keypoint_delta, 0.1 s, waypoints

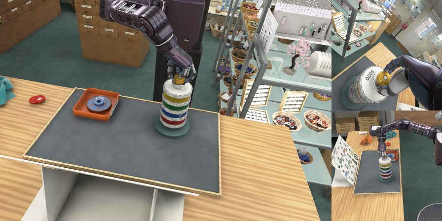R 86 425 652, 0 100 0, 99 0 -14, 40, tips 13 13 105, 20 65 105, 5 66 105, -8 34 55, -18 32 49. Base. Camera 661, 6 66 75, 100 -10 0

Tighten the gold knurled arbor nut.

R500501500508499495493499506t500504500i501496500m500496500r500500500l500500501 B500500500
